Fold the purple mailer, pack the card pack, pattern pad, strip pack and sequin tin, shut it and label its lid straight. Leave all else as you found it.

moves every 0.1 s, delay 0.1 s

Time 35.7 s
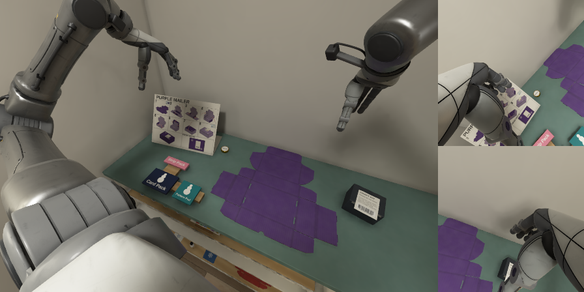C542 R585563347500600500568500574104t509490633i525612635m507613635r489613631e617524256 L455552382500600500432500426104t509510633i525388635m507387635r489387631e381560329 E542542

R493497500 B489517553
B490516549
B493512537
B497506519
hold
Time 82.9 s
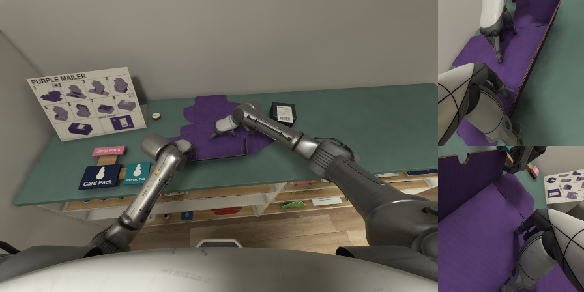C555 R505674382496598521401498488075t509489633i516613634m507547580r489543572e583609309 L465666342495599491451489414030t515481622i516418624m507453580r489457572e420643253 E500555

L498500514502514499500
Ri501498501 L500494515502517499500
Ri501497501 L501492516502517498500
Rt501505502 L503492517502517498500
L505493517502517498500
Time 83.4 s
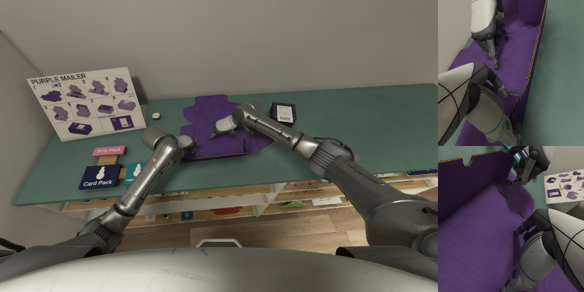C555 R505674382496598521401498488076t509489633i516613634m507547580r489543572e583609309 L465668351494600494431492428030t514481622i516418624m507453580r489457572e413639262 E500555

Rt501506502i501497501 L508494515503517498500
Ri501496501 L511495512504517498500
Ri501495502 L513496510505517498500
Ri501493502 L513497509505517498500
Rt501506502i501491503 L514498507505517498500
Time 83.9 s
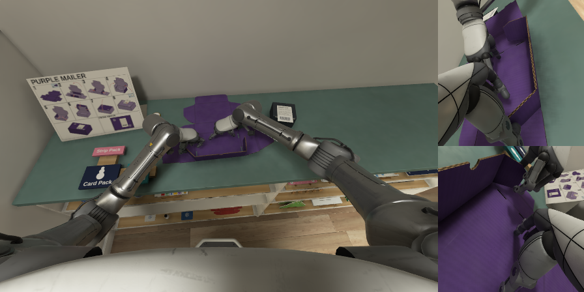C555 R505674382496598521401498488075t509489633i516613634m507547580r489543572e583609309 L470665358497600503412498453030t514482622i516418624m507453580r489457572e408633274 E500555

Ri501491503 L517499505505516498500
Rt501507502i501490503 L521500504506513499500e508499510
Ri502489502 L525500503507510498500
Ri502490502 L530502499507506498500t500499500
Rt501509503 L531505495507501499500
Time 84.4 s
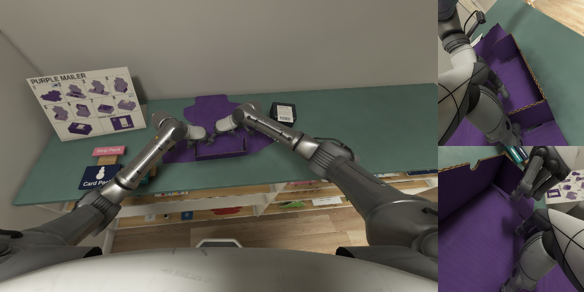C556 R505673382495598521401498488075t508488632i516612634m507547580r489543572e583609308 L481665361502599514402504479030t514482622i516418624m507453580r489457572e410631280 E500555

Ri501488503 L530508489505499499500
Ri501487504 L527510486503498499500
Rt501509503i502486504 L521510485t500499500
Rt501510503 L513510485501499500500
L506506491t500499500
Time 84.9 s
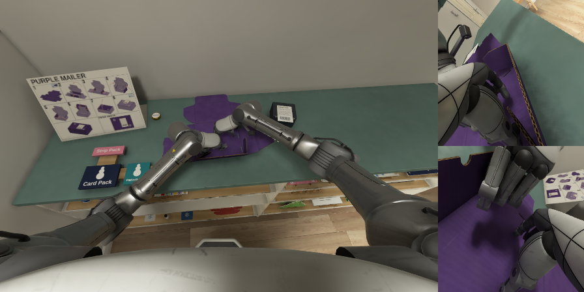C556 R505673382495598521401498488075t509488633i516611635m507547580r489543572e583609309 L496669356503598522402508479030t514481622i516418624m507453580r489457572e419636274 E500555

L501501498t500499500
L492494509
Rt501510503 L484488517499501500500e492491515
L477486516498502500500e487489517
L474484511497502501500e482488515
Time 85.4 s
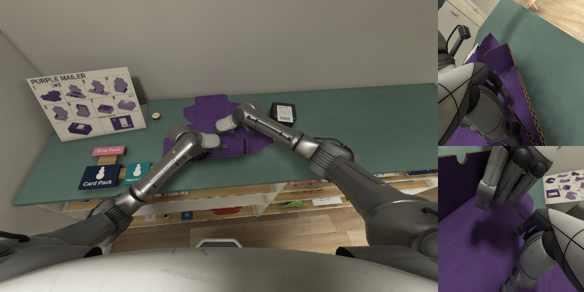C556 R505673382495598521401497488074t509489633i516611635m507547580r489543572e583610309 L494668358503598522402508480029t515481622i516418624m507453580r489457572e418636275 E500555

Rt502511503 L476478503496502501500t500501500e482488512
L480471496495501500500
L486466490496501501500
L491465487497501502500
L496477491498500501500
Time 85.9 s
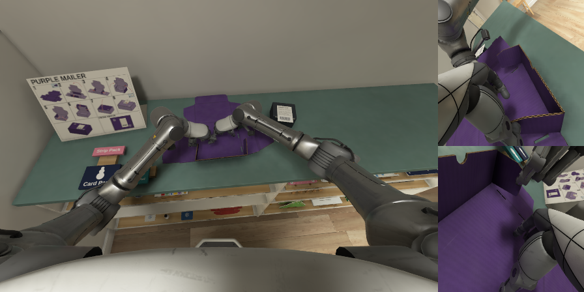C556 R505673382495598521401498488074t509489633i516611635m507547580r489543572e583610308 L482654358502599516402505482030t514481622i516418624m507453580r489457572e408630280 E500555

Rt502512503 L499492497
L501499499499500500500
L501500500
Rt502513503
hold
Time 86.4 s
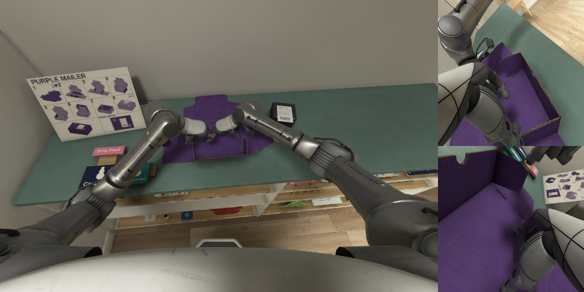C556 R505673382495598521401498488074t509489633i516611635m507547580r489543572e583610308 L481649355502599514402504482030t514481622i516418624m507453580r489457572e406629282 E500555

hold
L500500500
hold
Rt502514504
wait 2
L488501519499496498500
L475502538498491496500
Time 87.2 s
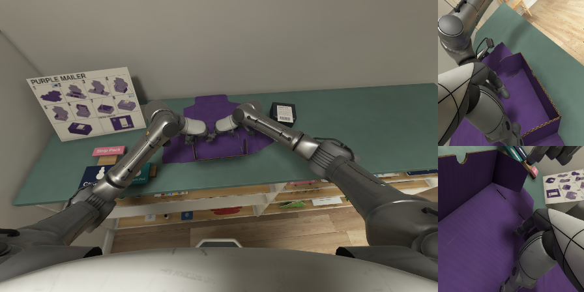C555 R505673382495598521401498488073t509490633i516611635m507547580r489543572e583610308 L480649356502599513402504482030t514481622i516418624m507453580r489457572e406629282 E500555

L470503546497490496500e500491516
L469502545497490496500
L470502545498489496500
L470502545498489496500
L470505544498489496500
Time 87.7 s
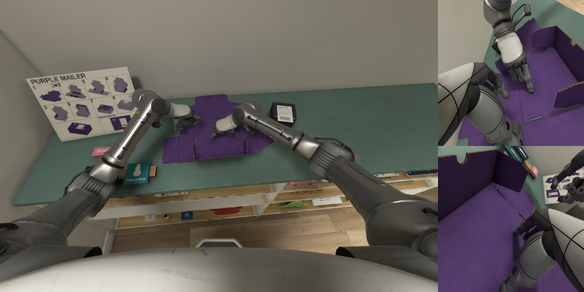C556 R505673382495598521401498488073t509490633i516610635m507547580r489543572e583609308 L464650381508599508408510462030t514481622i516418624m507453580r489457572e406623290 E500555

L472510542499489496500
L479523531499492497500
L487535518500496499500
L494541508
L499542502
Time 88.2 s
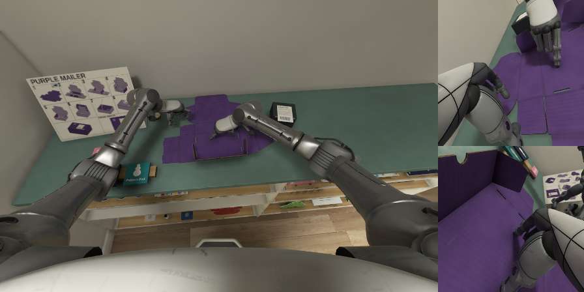C556 R505673381495598521401498488073t509490633i516610635m507547580r489543572e583609308 L453662398513599507414514450030t514481622i516418624m507453580r489457572e408617299 E500555

Rt502513503 L502534499
L503521499
L505510500
L506503501
L507501501
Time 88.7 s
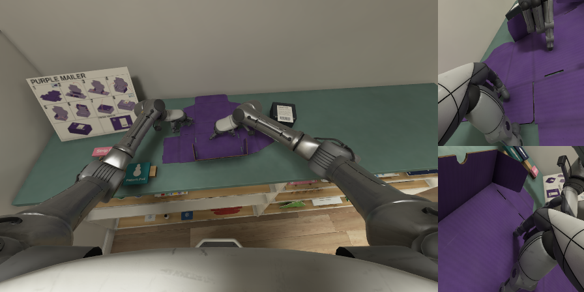C556 R505673382495598521401498488073t509490633i516610635m507547580r489543572e583609308 L454675398512599507414514450030t514482622i516418624m507453580r489457572e413619299 E500555

L508501501
hold
Lt501495501
L503502499
Lt501493500
Lt501492500
L503502499
L503497499503499494500t501491500
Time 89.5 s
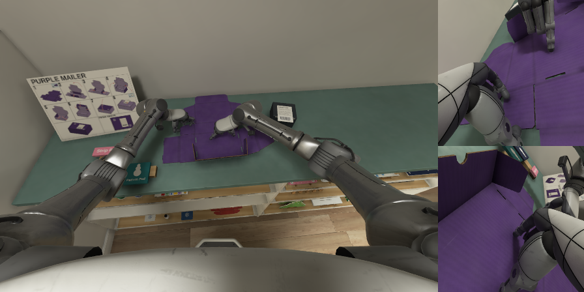C555 R505673382495598521401498488073t509490633i516610635m507547580r489543572e584609308 L456674398511599507414513450034t514485622i516418624m507453580r489457572e414619300 E500555

L502492498506499490500
L502488498506500488500t502490499
Rt502514504 L503485499506500488500t502489498
L506483499506500490500t502488498
L508482499505500491500t502487498
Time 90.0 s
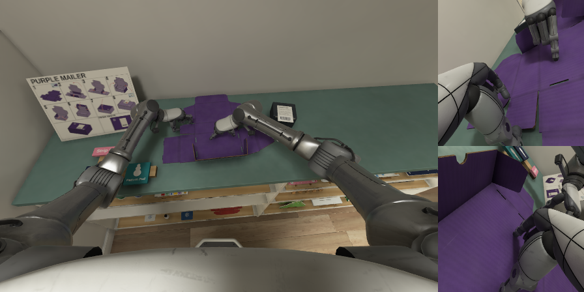C556 R505673381495598521401498488073t509489633i516610635m507547580r489543572e584609308 L456670398526595516418531452034t514485623i516418624m507453580r489457572e412622295 E500555

L512481500504500491500t502487498
L516480501504500492500t502486498
L521481501505500494500t502489498
L526484501505501497500
L530493501505504501500t501496500
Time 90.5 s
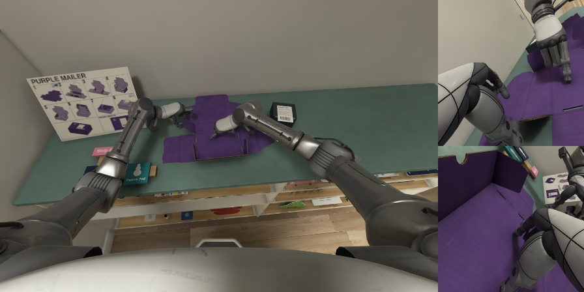C555 R505673382495598521401498488072t509491633i516609635m507547580r489543572e584609309 L462659399538589524423545456024t516475620i516418624m507453580r489457572e411624292 E500555

L531500501505507505500t500501501
L530505501504508510500t499503501
Rt502512503 L529507501502507513500t499505501
L527509501501506515500t499505501
L525509501501505517500t499505501
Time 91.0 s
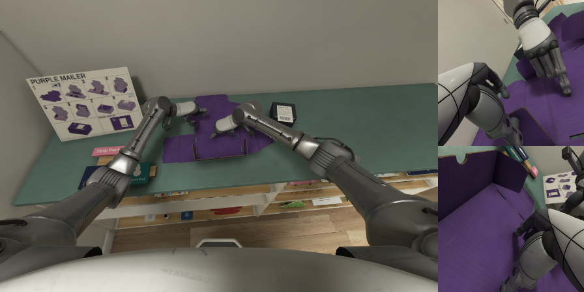C556 R505673382495598521401498488071t509491633i516609635m507547580r489543572e583609308 L477659399530592526413537468024t516475621i516418624m507453580r489457572e418623296 E500555

L524512501501504517500t499504501
L522516501500503516500t499503501
Rt502511503 L520519502500503511500
Ri503489503 L518522502500502507500t500501500
L512521500500501503500
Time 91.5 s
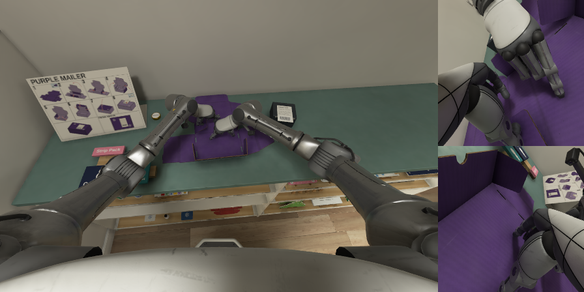C556 R505673382495598521401498488071t509491633i516609635m507547580r489543572e583609308 L488667400505597526404511476031t514482623i516418624m507453580r489457572e428619303 E500555

L507517500
Rt501510502i502489502 L503511499
Ri502490502 L500507499
L494495498499499499500t500496502
L486481498499498498500
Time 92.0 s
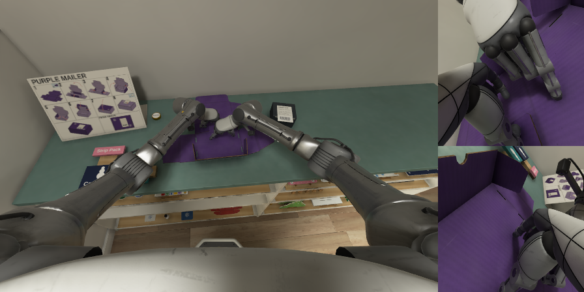C555 R505673382495598521401498488072t509490633i516609635m507547580r489543572e583610309 L492672401501597526403507477033t514484621i516418624m507453580r489457572e433619305 E500555

L477473499497495497500t500497501
Rt501510503i502489503 L472477499495493497500
L473487501495498500500t500500499
L476496503495505503500t500501500
L479501504495511505500t500501500
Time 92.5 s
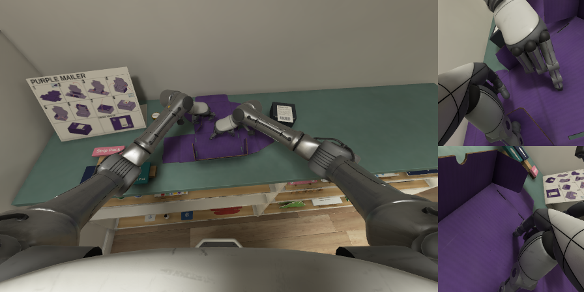C556 R505673382495598521401498488071t509491633i516609635m507547580r489543572e583609308 L480663400502598520405508470029t515480623i516418624m507453580r489457572e423618304 E500555

Rt501509502 L483503504495513505500t500501500
L489502503497509503500
hold
hold
Rt501509502i503490502
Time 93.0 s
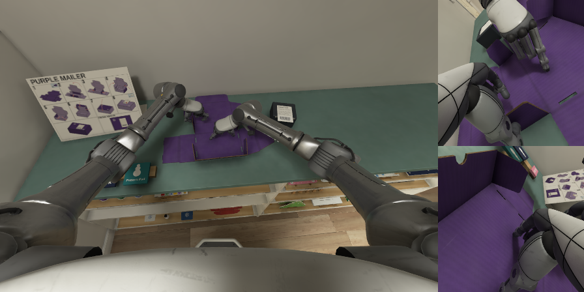C556 R505673381495598521401498488072t509490633i516609635m507547580r489543572e583609308 L472664401498599514401500486030t514481622i516418624m507453580r489457572e422610311 E500555

hold
Ri503491502
hold
Ri502489503 Lt500497500i500502500
L498500500499500499500t501495500i501504500
L497500500i501504500
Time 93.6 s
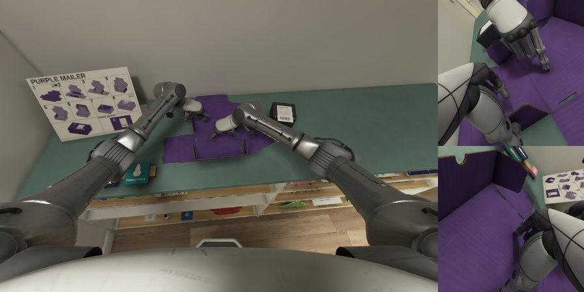C556 R505673381495598521401498489072t509490633i517609635m507547580r489543572e583609308 L472664401498599514401500486029t515481622i516418624m507453580r489457572e422610311 E500555

L496500501499501499500i501505500
L496500501499501499500t500496500i500505500
Ri502490502 L497500501499501499500i500505500
Rt501509502 L497501501499501499500t501496500i501505500
Ri502491502 L496501501499500499500t501495500i501505500
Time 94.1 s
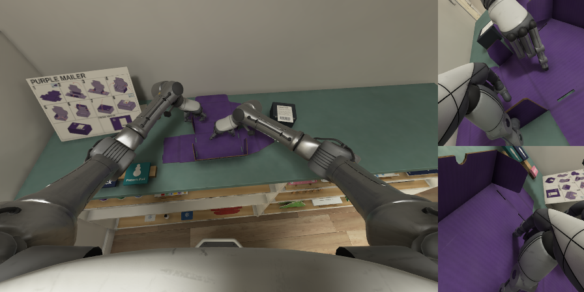C556 R505673381495598521401498488072t509490633i516608635m507547580r489543572e583609308 L471664401501599512401502487019t516474622i517426624m507453580r489457572e421609312 E500555

L496500500498500499500t501495500i501505500
Rt501508502 L496500500498501499500t501495500i500505500
Rt501506501i503490502 L497501501t501495500i500505500
Ri503489502 L497500501499501499500t501495500i500505500
Rt501506501 L497500500t501495500i501505500
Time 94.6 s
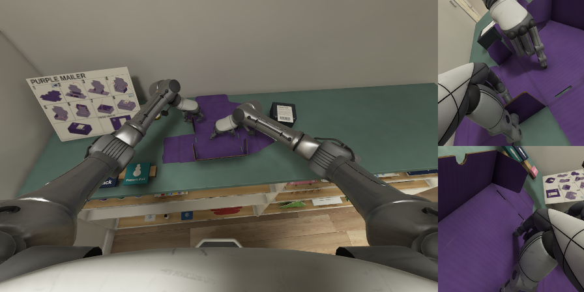C556 R505673381495598521401498488072t509490633i516609635m507547580r489543572e583609308 L469664402503600510401504488008t517467622i518433624m507453580r489457572e422607313 E500555

Rt501506501 L496500501499500499500t501495500i501506500
Rt501505501 L497500501499500499500t501495500i501506500
L499500500t500501500i500506500
Lt500499500i500501499
Lt501494498i501504497m500500499r500500499
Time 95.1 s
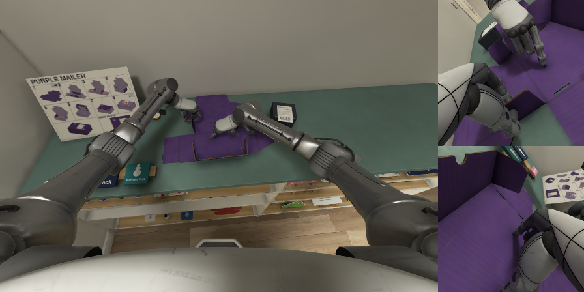C556 R505673381495598521401497489073t509489632i517609635m507547580r489543572e583610308 L467664402504600508401505489000t518461622i519442624m507453580r489457572e422606314 E500555

Lt501487495i502510493m500500496r500500497
Lt502481492i503516490r500500497
Lt502480491i503515490r500500497
Ri502489503 Lt502480491i503515491m500500497r500500497
Lt502480491m500500497r500500497
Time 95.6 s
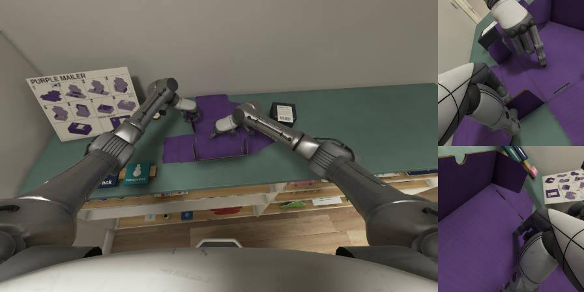C556 R505673381495598521401497489073t509489632i517609635m507547580r489543572e584610308 L467665402504600508401505489000t518459622i520445621m507452577r489457568e422606314 E500555

Lt502480491m500500497r500500497
Lt502480491m500500497r500499497
Lt502480491m500500497r500499497
L501499499t502480491m500500497r500499497
Lt502480491m500500497
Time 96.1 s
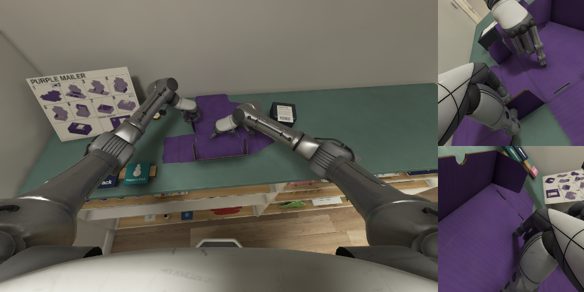C556 R505673381495598521401497488072t509489632i516608635m507547580r489543572e584610308 L467664402504600508401505489000t518459622i520446622m507450574r489456564e422606314 E500555

Lt502480491m500500497r500499498
Lt501485493i502511493m500500497
Lt501490496i501506497m500500497r500499498
Lt501492497i501505498r500498499
L501499498t501492497i501505497m500501498
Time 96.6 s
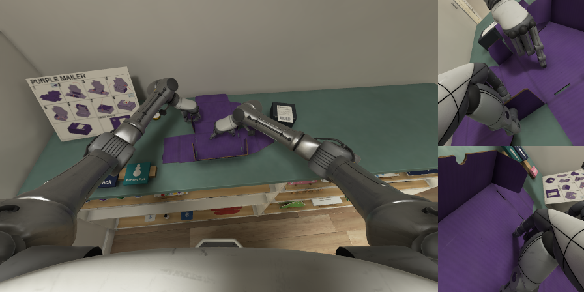C556 R505673381495598521401497488072t509489632i516609635m507547580r489543572e583609308 L467664402504600508401505489000t518459622i520445622m507450569r489454560e421606314 E500555

L501497496500501500500t501492497
L501495493t501491496i501507496
L501494490500501500500t501489495i501509495r500501500
L501494488t501487494i502511493
L502494487500501500500t501485493i502513492
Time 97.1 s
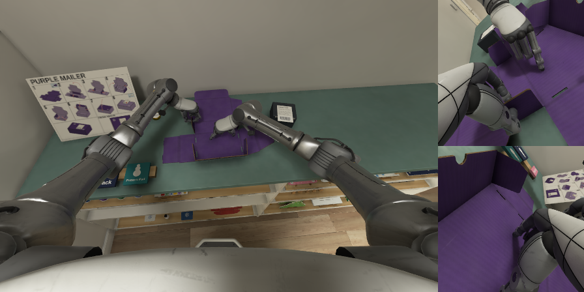C556 R505673381495598521401497488072t509489632i517608635m507547580r489543572e583609308 L467662399504600508401505490000t518458622i520444622m507451567r489453560e419608312 E500555

L503495487506501501500t501483493i503515491
L502497486513501502500t502481491i504517489
L502498485517501502500t502481491
L503499485517500502500t502480491
L503501485517500502500t502480491i504518489
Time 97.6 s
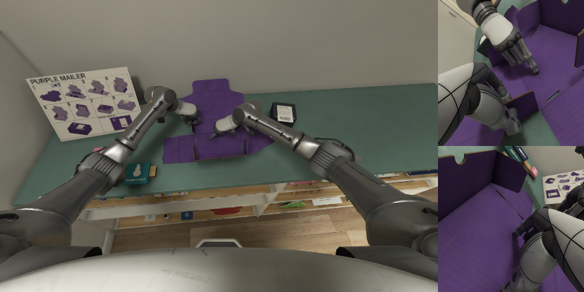C556 R505673381495598521401497488072t509489632i517608635m507547580r489543572e584609308 L468660394502597525400504492000t518458622i520444622m507451567r489454560e412616301 E500555

L503502485518500502500t502481491
Ri501489502 L503504485518500502500t502481491
L502505486517501502500t502480491
L502506487513501502500t502480491
L503507487508500502500t502480491
